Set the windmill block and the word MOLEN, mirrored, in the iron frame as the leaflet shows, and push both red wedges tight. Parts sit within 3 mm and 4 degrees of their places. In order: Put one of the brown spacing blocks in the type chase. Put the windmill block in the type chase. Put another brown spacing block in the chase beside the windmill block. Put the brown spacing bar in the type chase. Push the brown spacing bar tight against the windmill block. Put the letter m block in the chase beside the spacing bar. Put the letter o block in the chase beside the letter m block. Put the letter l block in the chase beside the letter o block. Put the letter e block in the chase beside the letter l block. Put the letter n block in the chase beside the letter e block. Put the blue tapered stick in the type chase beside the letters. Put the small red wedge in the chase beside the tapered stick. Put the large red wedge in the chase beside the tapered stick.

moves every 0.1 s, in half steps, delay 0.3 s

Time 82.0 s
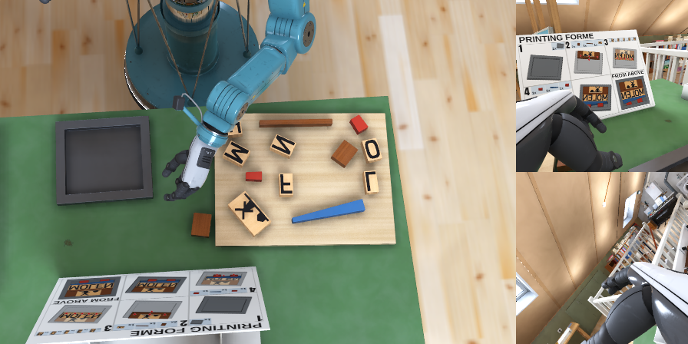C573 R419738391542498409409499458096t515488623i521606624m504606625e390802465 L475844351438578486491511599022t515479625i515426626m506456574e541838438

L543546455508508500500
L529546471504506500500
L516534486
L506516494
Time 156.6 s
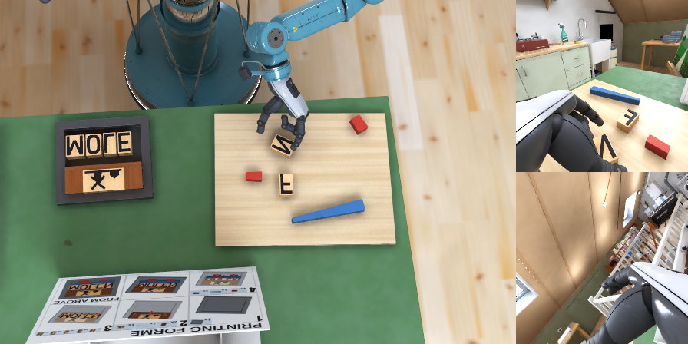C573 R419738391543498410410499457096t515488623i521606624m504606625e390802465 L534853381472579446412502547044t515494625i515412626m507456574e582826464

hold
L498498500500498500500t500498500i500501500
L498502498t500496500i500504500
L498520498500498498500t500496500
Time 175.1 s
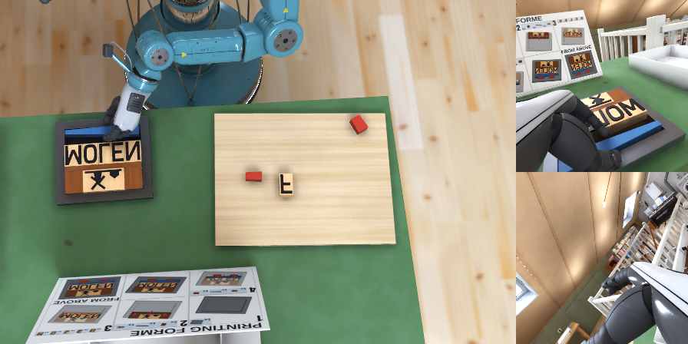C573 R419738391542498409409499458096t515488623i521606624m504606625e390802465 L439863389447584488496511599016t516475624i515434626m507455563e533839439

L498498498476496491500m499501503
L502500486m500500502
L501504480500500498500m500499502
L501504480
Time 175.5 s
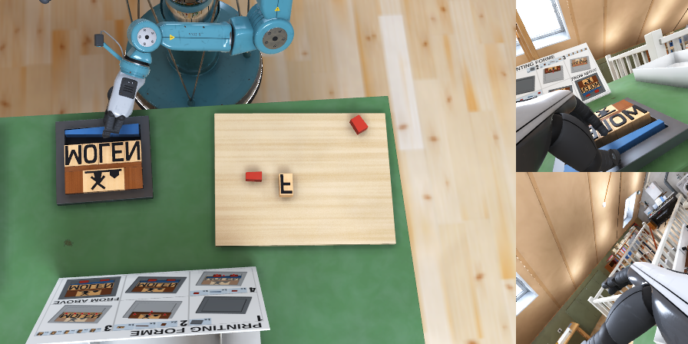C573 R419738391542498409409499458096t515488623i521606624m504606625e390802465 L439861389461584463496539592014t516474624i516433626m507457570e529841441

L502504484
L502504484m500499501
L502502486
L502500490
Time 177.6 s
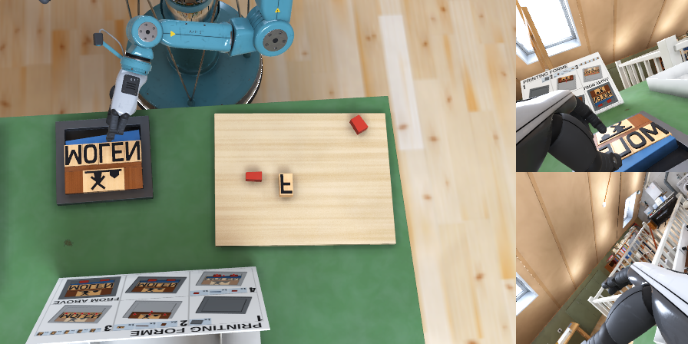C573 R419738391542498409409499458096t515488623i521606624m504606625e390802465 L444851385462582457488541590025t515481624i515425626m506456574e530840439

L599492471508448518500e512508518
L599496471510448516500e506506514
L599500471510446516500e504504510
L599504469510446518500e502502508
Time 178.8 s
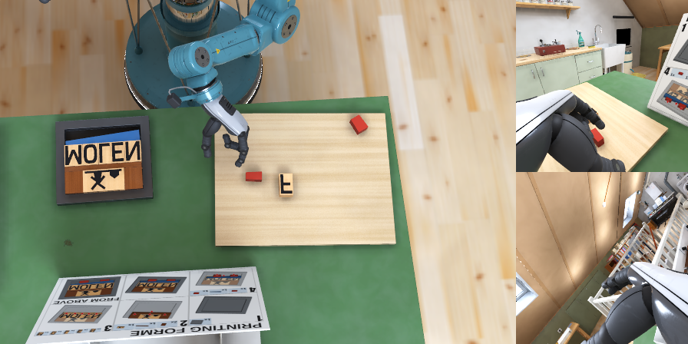C573 R419738391542498409409499458096t515488623i521606624m504606625e390802465 L504847367486580441405506530034t515487624i515419626m506456574e532844449

L516532496498490502500
hold
L500500500
hold
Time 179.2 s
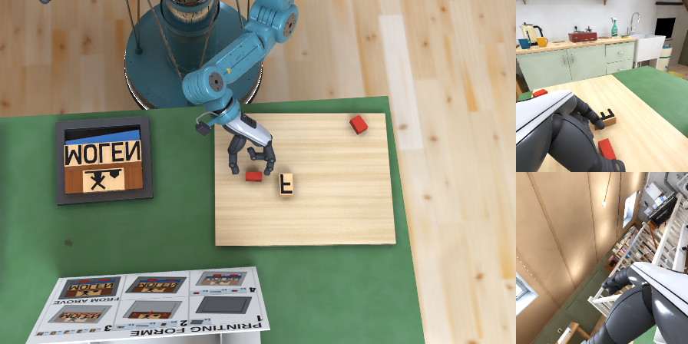C573 R419738391542498409409499458096t515488623i521606624m504606625e390802465 L520856363500579439400500501034t515487624i515419626m506456574e532844449

L500500500t500496500i500503500
L502502502500502498500t500494500i500505500
L502506502i500506500
L500518502t500496500i500506500
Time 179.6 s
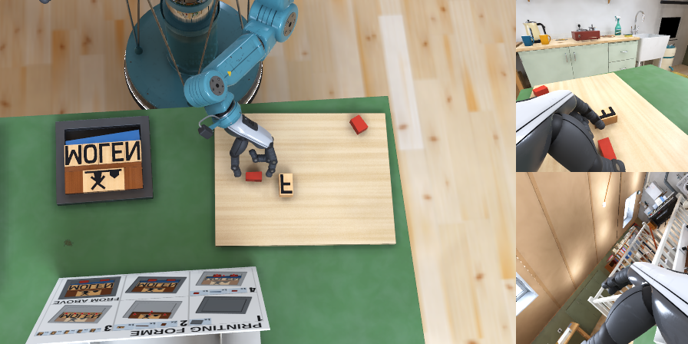C573 R419738391542498409409499458096t515488623i521606624m504606625e390802465 L520858362500579438400499499034t515487624i515419626m506456574e532844450

L500532502502500500500t500496500i500507500
L500528502t500496500i500507500
L500514500t500496500i500507500
Lt500496500
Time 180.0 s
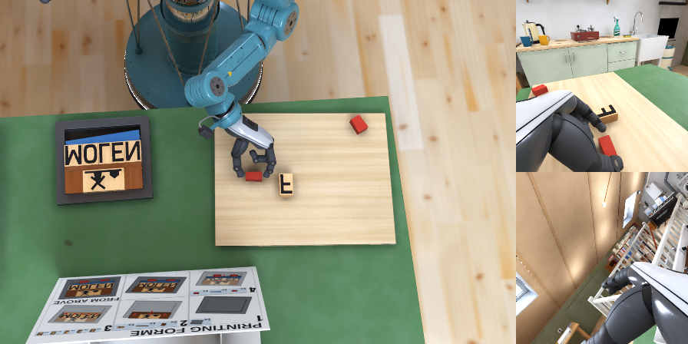C573 R419738391542498409409499458096t515488623i521606624m504606625e390802465 L521860363500579438400500500025t515481624i515426626m506456574e532845451

L500502500t500496499i500506498
Lt501491498i502510497m500500497
Lt501486497i502514496
Lm500500497
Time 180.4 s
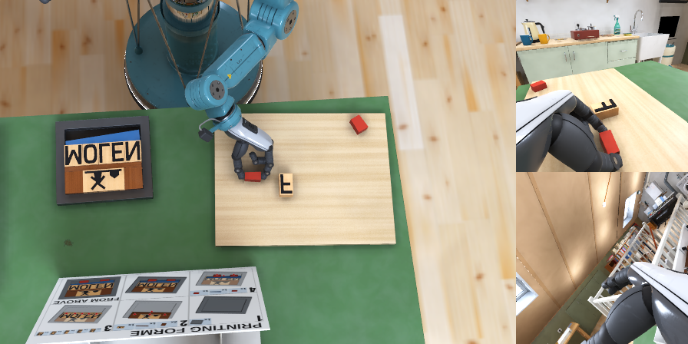C573 R419738391542498409409499458096t515488623i521606624m504606625e390802465 L521863363500579439400500500020t515479625i515431626m506456574e532845452

Lm500500497
L500496500m500500497
L500474500m500500497
L500452500500504500500
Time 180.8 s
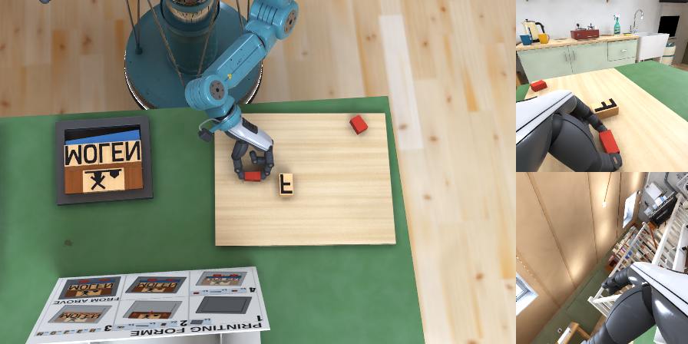C573 R419738391542498409409499458096t515488623i521606624m504606625e390802465 L521863363500579439400500500019t515478624i515433625m507456571e532845452

L498456504500516500500m500500497
L496474510500530500500e542500513
L496486514500542500500m500500497e563500524
L494492516500548500500e569498532
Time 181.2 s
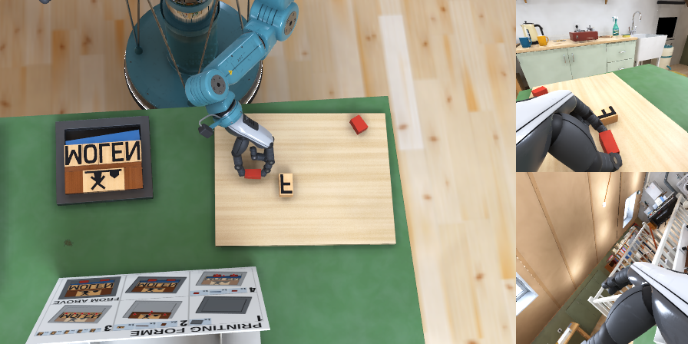C573 R419738391542498409409499458096t515488623i521606624m504606625e390802465 L520857363498579439400500503019t515478624i515433625m507456567e532845451

L492496516500552500500e573494534
L492496516498552500500m500499498e577488532
L492498516500552500500e579482528
L492498514500554500500e581474524
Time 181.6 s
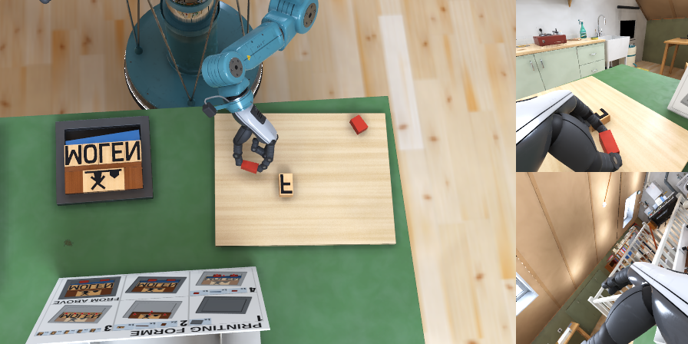C573 R419738391543498410409499457096t515488623i521606624m504606625e390802465 L519854366483579442404500529019t515478624i515433625m507456564e543845455

L492500514500554500500e581466520
L492500514500552500500e580458514
L492500514500552502500e578450506
L490500514500552502500
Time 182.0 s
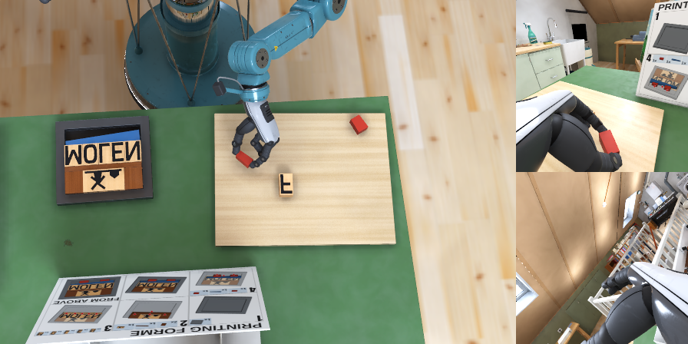C573 R419738391543498410410499457096t515488623i521606624m504606625e390802465 L516854369462579452423501563019t515478624i515433625m507455562e560841461

L490502514500554500500
L490504512500552500500
L492506510500548500500
L492508510500544500500
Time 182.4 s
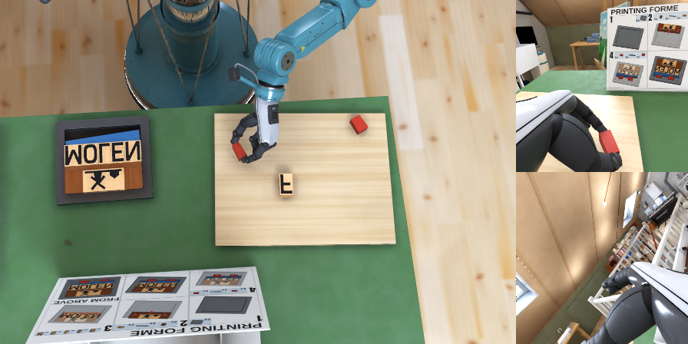C573 R419738391543498410409499457096t515488623i521606624m504606625e390802465 L513854374445579473457501590019t515478624i515433625m507455562e576831463

L494510508502536500500
L496516506502526502500
L498526502500514502500
L500534502
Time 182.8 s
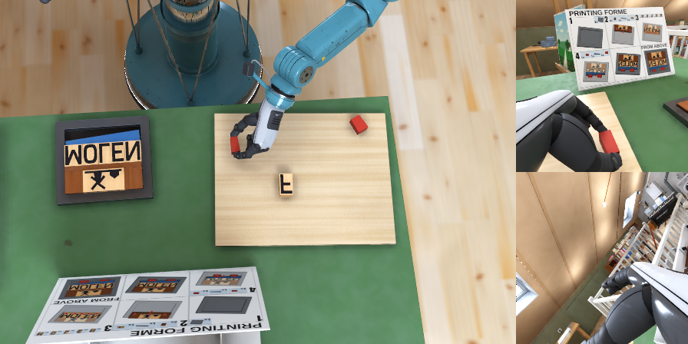C573 R419738391542498409409499458096t515488623i521606624m504606625e390802465 L511855377440579494490501600019t515478624i515433625m507455562e588817458

L500530500
L500522500
L500514500
L500510500
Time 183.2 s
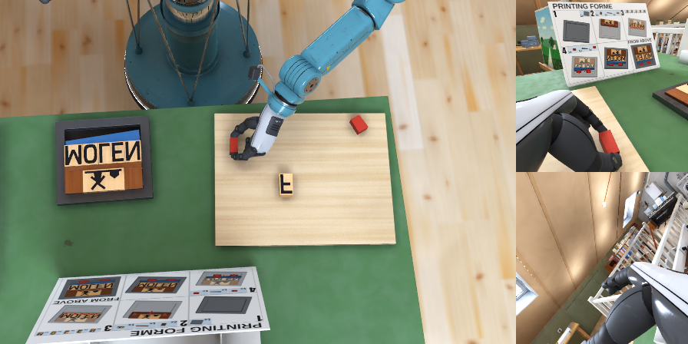C573 R419738391542498409409499458096t515488623i521606624m504606625e390802465 L511861378439579499500500600019t515478624i515433625m507455562e590813455

hold
hold
hold
L500500500t500493499i501507499
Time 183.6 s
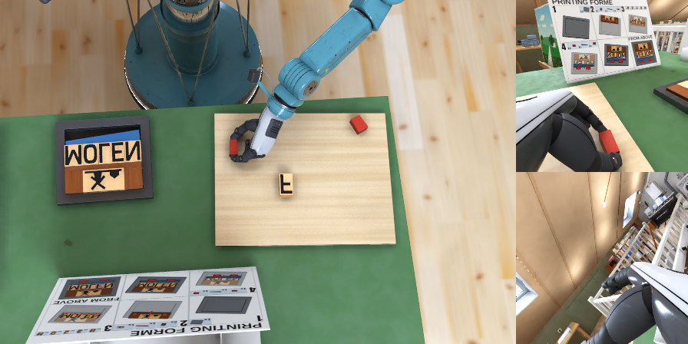C573 R419738391542498409409499458096t515488623i521606624m504606625e390802465 L511863378439579499499500600019t515478624i515433625m507455562e589814455

Lt499500500i500500501
Lt500501500i500499500
L500502500t500502500i500499499
Lt500502500i500498499
L500496500t500503500i500497500
L500476500t500505500i500493500m500501504e510480492
L500460500t500503500m500501506e514472488
L500470500t500501500m500500506e508482492
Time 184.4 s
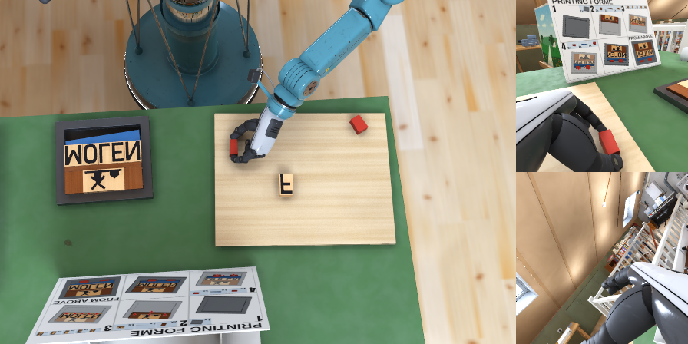C573 R419738391542498409409499458096t515488623i521606624m504606625e390802465 L511864378439579499499500600023t515481624i515430625m507455562e589815456

Lt500499500m500500506e502494498
Lm500500506
hold
L498498500500502496500t500502500i500497500
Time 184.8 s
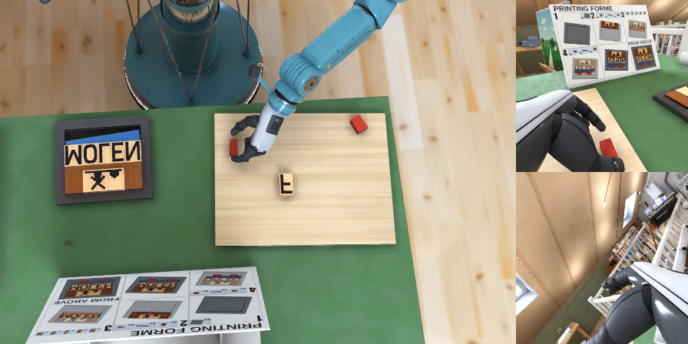C573 R419738391542498409409499458096t515488623i521606624m504606625e390802465 L511858378439579499499500600029t515484624i515424625m507456568e591811454

L496496500500502482500t500503500i500496500
L494496500501500466500t500503500
L492496502501500454500
L490496502501500446500m500500501
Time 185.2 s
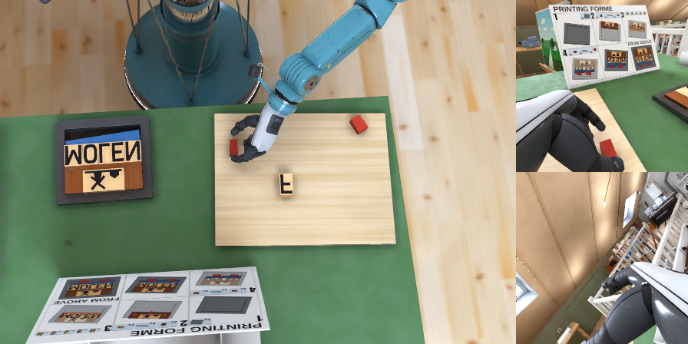C573 R419738391542498409409499458096t515488623i521606624m504606625e390802465 L511858378440580500500500600029t515484624i515423625m507456573e591810454

L490496500500500444500
L490496500500500444500
L490498502501500446500
L490498502501500450500
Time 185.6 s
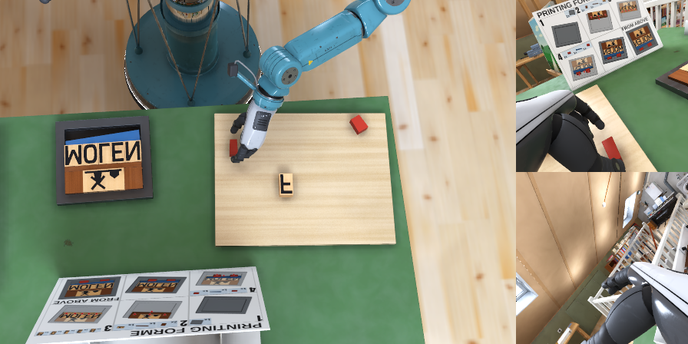C573 R419738391542498409409499458096t515488623i521606624m504606625e390802465 L510858378462593500500500600033t515486624i515420625m507456574e586813446

L492500502499500458500
L494500500499500468500
L498500500502500482500
hold
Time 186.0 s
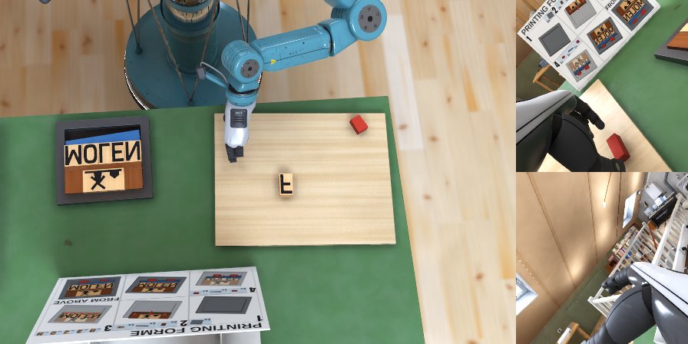C573 R419738391542498409409499458096t515488623i521606624m504606625e390802465 L509857378506600500500500600034t515487624i515420625m507456574e573819434

L500502502
hold
hold
hold
